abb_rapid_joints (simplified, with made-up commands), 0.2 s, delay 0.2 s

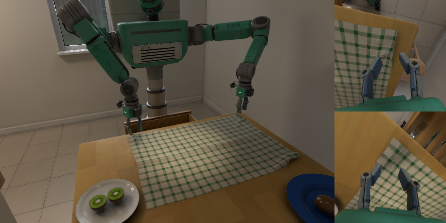R joints 120 18 25 114 -76 -31 49, 429 -228 170, 0 0 -100, -38 93 0, 40. L joints 106 56 47 113 86 59 -102, 436 364 170, 0 1 -100, -38 92 0, 40. Torso joints 315. Base. Camera 1290 -343 675, -86 28 -44, 33 94 -4
T_ROB_R: MoveAbsJ [119.5,18.3,24.7,114.5,-76.2,-31.4,48.9], v10, fine, tool0;
T_ROB_R: g_MoveTo 39.9;
T_ROB_L: MoveAbsJ [105.6,56.0,47.1,113.0,85.8,59.4,-102.5], v10, fine, tool0;
T_ROB_L: g_MoveTo 39.9;
Set_torso [314.6];
Set_base [0.0,0.0,0.0];

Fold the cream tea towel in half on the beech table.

T_ROB_R: MoveAbsJ [110.9,24.3,35.3,97.2,-70.8,-44.3,-2.5], v400, fine, tool0;
T_ROB_L: MoveAbsJ [101.5,47.1,51.3,94.5,95.7,59.6,-78.9], v400, fine, tool0;
Set_base [0.0,0.1,0.0];
